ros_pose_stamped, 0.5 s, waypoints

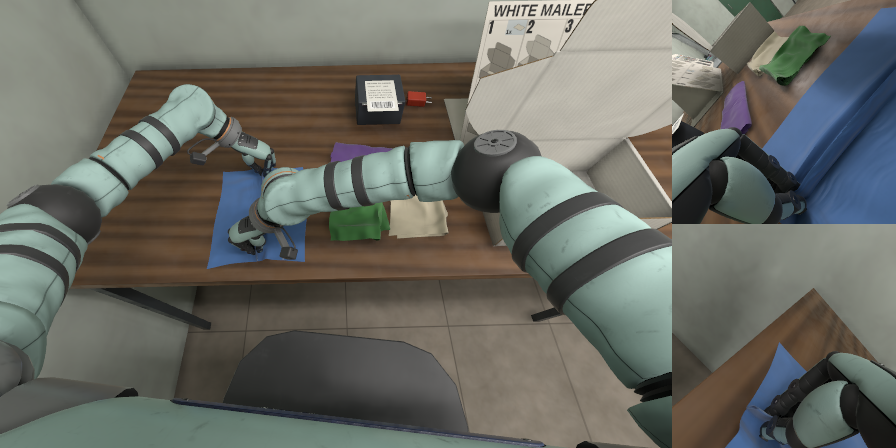R 349 209 13, 0 1 -100, -11 99 1, 0, tips 13 30 105, 18 41 105, 3 40 106. L 550 230 12, 0 1 -100, -11 99 0, 0, tips 13 -32 104, 18 -41 105, 4 -37 104. Base. Head 6 54. Camera 128 8 567, 47 6 -88, 10 -100 -1
right_pose: {position: {x: 0.3490, y: 0.2095, z: 0.0128}, orientation: {x: 0.055, y: -0.998, z: -0.003, w: 0.000}}
right_gripper: {position: 0.0000}
right_thumb: {thumb_x: 0.0127, thumb_y: 0.0301, thumb_z: 0.1053}
right_index: {index_x: 0.0184, index_y: 0.0406, index_z: 0.1050}
right_middle: {middle_x: 0.0031, middle_y: 0.0398, middle_z: 0.1057}
left_pose: {position: {x: 0.5502, y: 0.2301, z: 0.0120}, orientation: {x: -0.053, y: 0.999, z: 0.003, w: 0.002}}
left_gripper: {position: 0.0000}
left_thumb: {thumb_x: 0.0128, thumb_y: -0.0319, thumb_z: 0.1044}
left_index: {index_x: 0.0178, index_y: -0.0410, index_z: 0.1052}
left_middle: {middle_x: 0.0037, middle_y: -0.0374, middle_z: 0.1043}
base: {forward: 0.0000, left: 0.0000, turn_left: 0.000}
head: {pan: 0.098, tilt: 0.949}

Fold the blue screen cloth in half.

right_pose: {position: {x: 0.3502, y: 0.2110, z: 0.0247}, orientation: {x: 0.055, y: -0.998, z: -0.003, w: 0.002}}
right_thumb: {thumb_x: 0.0175, thumb_y: 0.0677, thumb_z: 0.0836}
right_index: {index_x: 0.0138, index_y: 0.0171, index_z: 0.0908}
right_middle: {middle_x: 0.0049, middle_y: 0.0267, middle_z: 0.0975}
left_pose: {position: {x: 0.5509, y: 0.2325, z: 0.0235}, orientation: {x: -0.051, y: 0.999, z: 0.001, w: 0.000}}
left_thumb: {thumb_x: 0.0177, thumb_y: -0.0668, thumb_z: 0.0839}
left_index: {index_x: 0.0148, index_y: -0.0172, index_z: 0.0912}
left_middle: {middle_x: 0.0046, middle_y: -0.0281, middle_z: 0.0979}
base: {forward: -0.0001, left: 0.0001, turn_left: 0.000}
